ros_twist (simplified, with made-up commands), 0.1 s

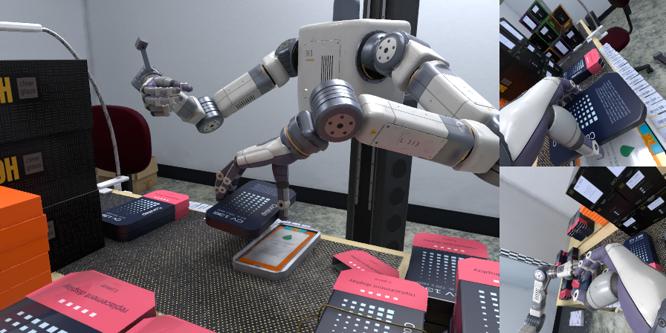R 540 51 956, -53 85 0, 82 51 -26, 22, tips 15 28 124, 24 65 125, 7 65 125, -10 40 66, -22 39 60. L 509 326 781, 13 -17 -98, -56 80 -21, 95, tips 16 12 123, 21 -98 125, 4 -98 125, -13 -99 121, -28 -92 108. Base. Camera 827 926 1026, -44 -86 -26, -89 46 -1

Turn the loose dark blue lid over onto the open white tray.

right_twist: {linear: {x: 0.000, y: 0.000, z: 0.000}, angular: {x: 0.00, y: 0.00, z: 0.00}}
right_gripper: {position: 0.022}
right_thumb: {thumb_x: 0.000, thumb_y: 0.000, thumb_z: 0.000}
right_index: {index_x: 0.000, index_y: 0.000, index_z: 0.000}
right_middle: {middle_x: 0.000, middle_y: 0.000, middle_z: 0.000}
right_ring: {ring_x: 0.000, ring_y: 0.000, ring_z: 0.000}
right_little: {little_x: 0.000, little_y: 0.000, little_z: 0.000}
left_twist: {linear: {x: -0.012, y: 0.012, z: -0.029}, angular: {x: 0.32, y: 0.12, z: -0.07}}
left_gripper: {position: 0.080}
left_thumb: {thumb_x: 0.000, thumb_y: 0.000, thumb_z: 0.000}
left_index: {index_x: 0.000, index_y: 0.000, index_z: 0.000}
left_middle: {middle_x: 0.000, middle_y: 0.000, middle_z: 0.000}
left_ring: {ring_x: 0.000, ring_y: 0.000, ring_z: 0.000}
left_little: {little_x: 0.000, little_y: 0.000, little_z: 0.000}
cmd_vel: {linear: {x: 0.000, y: 0.000}, angular: {z: 0.00}}
